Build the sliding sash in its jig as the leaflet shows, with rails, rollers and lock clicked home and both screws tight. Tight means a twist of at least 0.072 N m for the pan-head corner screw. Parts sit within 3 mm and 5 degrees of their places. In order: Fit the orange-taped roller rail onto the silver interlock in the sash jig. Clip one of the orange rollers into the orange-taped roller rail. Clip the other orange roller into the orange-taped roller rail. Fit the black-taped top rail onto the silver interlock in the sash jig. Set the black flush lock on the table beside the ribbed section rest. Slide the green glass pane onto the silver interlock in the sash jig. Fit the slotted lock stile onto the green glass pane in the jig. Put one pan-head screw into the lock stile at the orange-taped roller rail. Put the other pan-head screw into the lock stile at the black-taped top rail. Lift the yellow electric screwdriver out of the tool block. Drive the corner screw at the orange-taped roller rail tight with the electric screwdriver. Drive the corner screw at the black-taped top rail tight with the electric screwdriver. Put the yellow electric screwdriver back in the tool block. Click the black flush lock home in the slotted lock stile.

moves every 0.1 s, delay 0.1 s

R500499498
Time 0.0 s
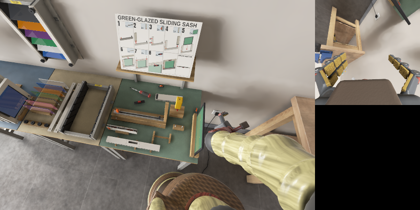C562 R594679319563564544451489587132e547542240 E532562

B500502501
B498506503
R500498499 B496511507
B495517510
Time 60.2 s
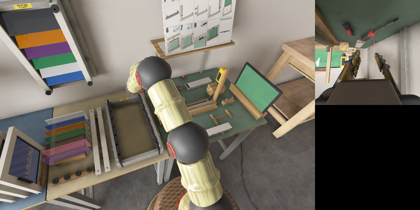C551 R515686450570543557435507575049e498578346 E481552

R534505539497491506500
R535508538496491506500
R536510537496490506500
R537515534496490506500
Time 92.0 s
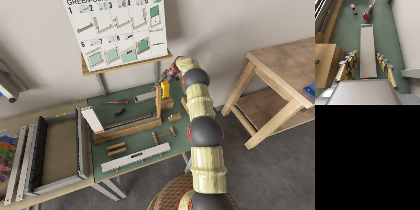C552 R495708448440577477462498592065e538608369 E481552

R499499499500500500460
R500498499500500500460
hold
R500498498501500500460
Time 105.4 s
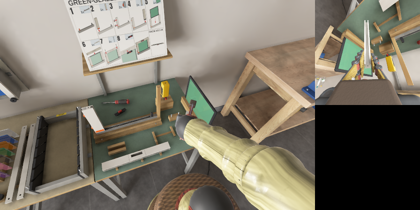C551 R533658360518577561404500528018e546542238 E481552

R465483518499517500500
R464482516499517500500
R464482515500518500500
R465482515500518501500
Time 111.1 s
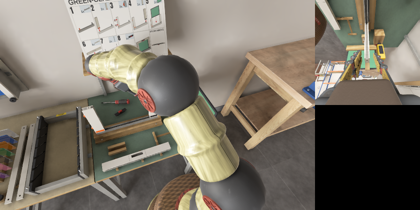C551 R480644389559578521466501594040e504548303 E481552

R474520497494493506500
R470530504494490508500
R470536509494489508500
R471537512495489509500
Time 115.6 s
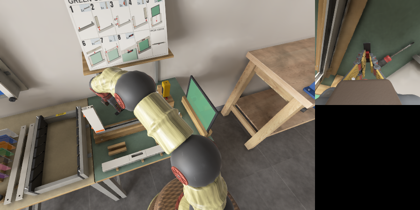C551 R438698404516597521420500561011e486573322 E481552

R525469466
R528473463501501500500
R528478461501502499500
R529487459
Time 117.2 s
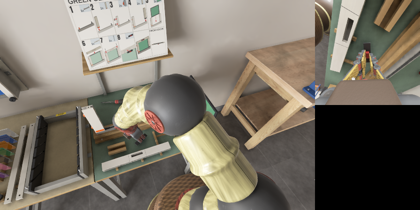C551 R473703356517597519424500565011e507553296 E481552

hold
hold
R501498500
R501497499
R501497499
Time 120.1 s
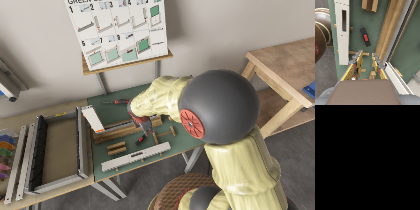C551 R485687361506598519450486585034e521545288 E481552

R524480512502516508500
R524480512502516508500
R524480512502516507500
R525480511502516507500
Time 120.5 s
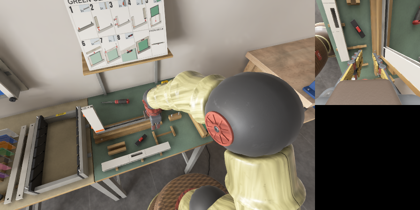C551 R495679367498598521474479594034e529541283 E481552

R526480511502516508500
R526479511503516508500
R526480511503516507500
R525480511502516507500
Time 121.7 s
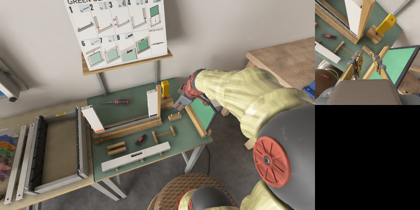C551 R528653382484591539552474581034e538537266 E481552

R529482510502516508500
R529483510502516508500
R529484510503516508500
R530485510503516508500
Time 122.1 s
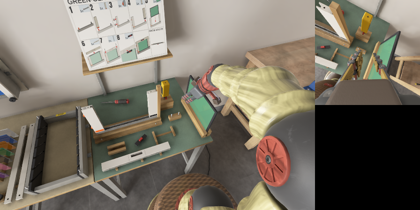C551 R541646387483587546573480565034e538536264 E481552

R530489510502515508500
R530493510502515508500
R529499509502515508500
R527504508501514508500
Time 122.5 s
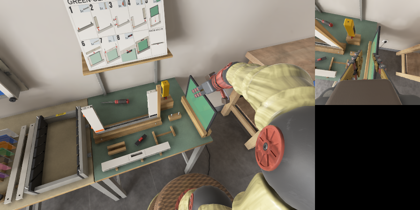C551 R554642392483583553588489546034e539537265 E481552

R521506505501511506500
R514505503500508503500
R507503500500504501500
hold
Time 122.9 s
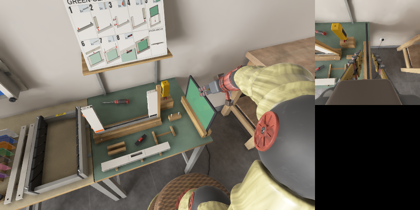C551 R562645394484582556594496533034e540538269 E481552

hold
R499498499
hold
hold
hold
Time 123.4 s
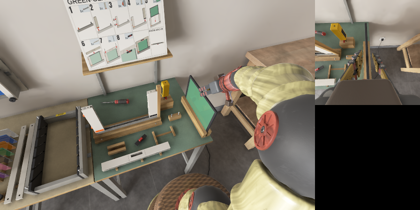C551 R562645394484581556594496532034e541538270 E481552

R499498498
hold
R499499499
hold
hold
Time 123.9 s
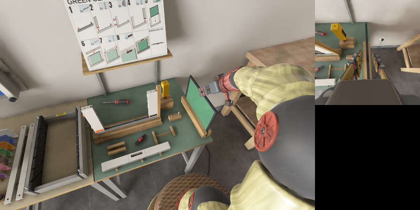C551 R562645394485581556594496533034e541538270 E481552

R499503502500500501500
R498508505
R498511508499500502500
R498511508
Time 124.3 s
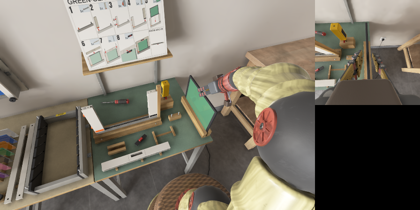C551 R561647395484581556595497532034e541538272 E481552

R498510507500499501500
R498508504500499501500
R498503501
R499499500
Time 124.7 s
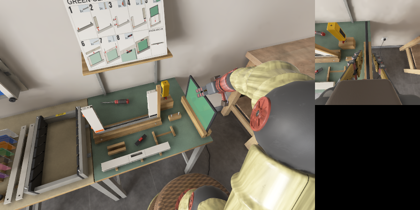C551 R560652399482582555594499533034e543540277 E481552

hold
R500498499500500500466
hold
hold
hold
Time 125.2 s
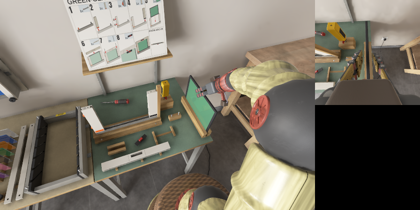C551 R560653399481582554594499533034e543540278 E481552

hold
hold
hold
hold
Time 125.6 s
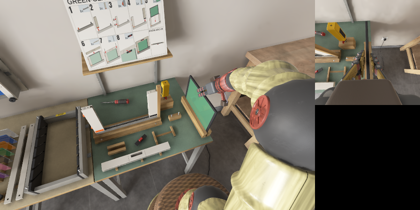C551 R560653399481582554594499533013e543540278 E481552

hold
hold
hold
hold
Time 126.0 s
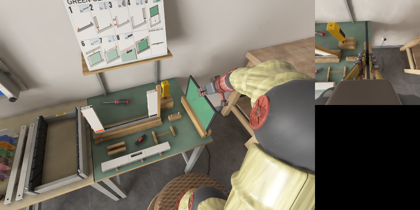C551 R560653399481582554594499533009e543540278 E481552

R500497499
R500488499
R500478499e497498491
R500468499
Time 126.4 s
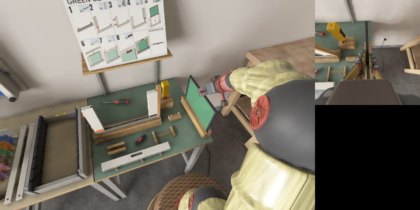C551 R560652399481582554594499533009e543540277 E481552

R499465497
R498462495500498500500
R495464493499496500500
R490468487497491500500
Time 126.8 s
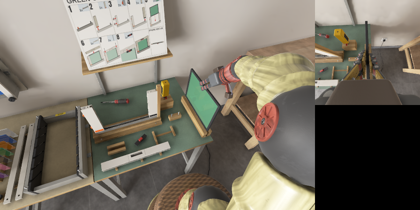C551 R560638398481583553594499534009e541536271 E481552

R485471482496487500500
R482470478495484500500
R480468477494483500500
R479469477493483500500
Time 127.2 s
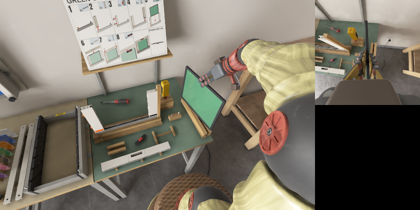C551 R554626391473586543586502550009e539534267 E481552

R477469478493483500500
R475469479494482501500
R474468480494482501500
R472468481494482500500
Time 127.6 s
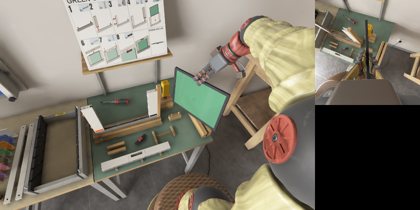C551 R544613382465590526571507570009e539532265 E481552

R469469482495482500500
R464471485496482501500
R460472487497482502500
R456473490498482503500
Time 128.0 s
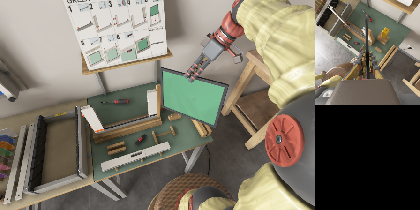C551 R530601375461592509550513586009e539531266 E481552

R453475492499482504500
R451478494501482505500
R449480497502483506500
R448481499503484506500
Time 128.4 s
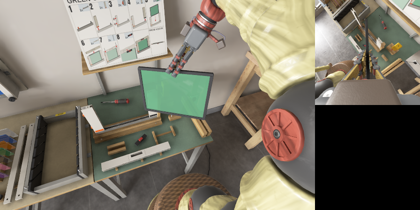C551 R511592372457590497525515596009e539530269 E481552

R449483501504484506500
R448484504504484507500
R449484506504485508500
R449485507504486508500
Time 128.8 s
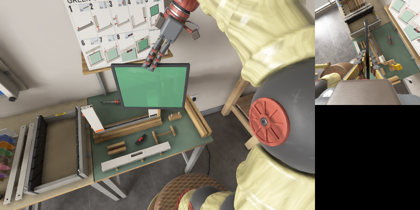C551 R488586373452587491500511599009e537530275 E481552

R449485508504486507500
R450485508504486506500
R453485509504487506500
R463488507504490506500
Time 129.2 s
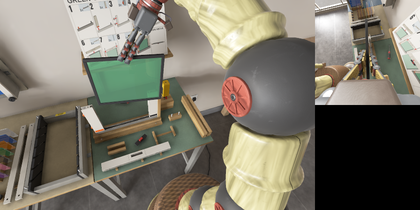C551 R466580376447583485478504597009e532532286 E481552

R474493505503493505500
R488501502
R497508500500499502500
R501506499
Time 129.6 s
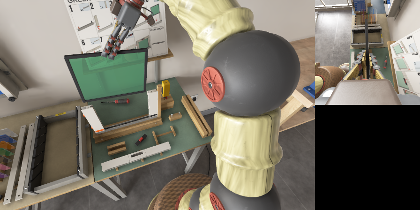C551 R454579378445581482467498594009e529533292 E481552

hold
hold
hold
hold
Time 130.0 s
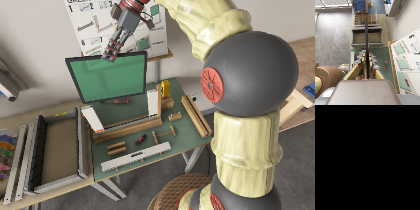C551 R453582379444581482467498594009e528534292 E481552

hold
R503496499
R504496499
hold
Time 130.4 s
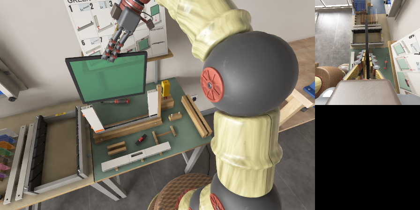C551 R453581378444581482467498594009e529534292 E481552

hold
hold
R501497500500500499500
R501496500501499497500
R501496500501499496500
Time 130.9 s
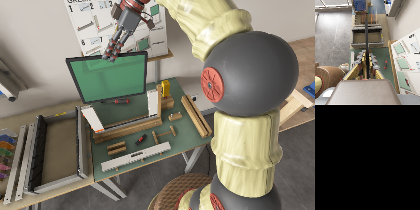C551 R454582379445581482467499594009e528534292 E481552

R500496500501500496500
R501496499501500497500
R501496499501499498500
R502497499500500499500
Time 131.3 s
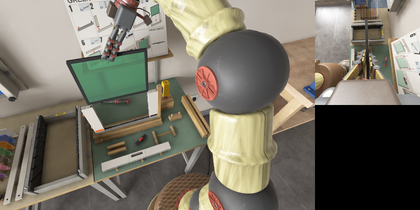C551 R453581379451585483466499594009e527534293 E481552

hold
R502496499500500500500
hold
R502496499
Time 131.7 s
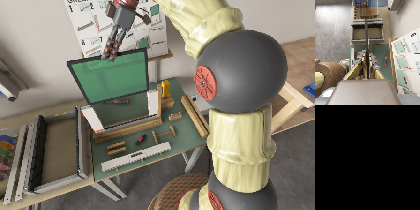C551 R453582379452586483466500594009e526534294 E481552

hold
R502500499500500500500
R502503499
R502505499
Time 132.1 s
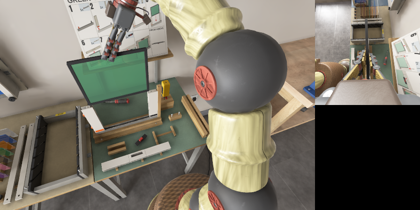C551 R453582379452586483466500594009e526534294 E481552

R503504499
R503504499500500499500
R502503499
R502501499500500500500
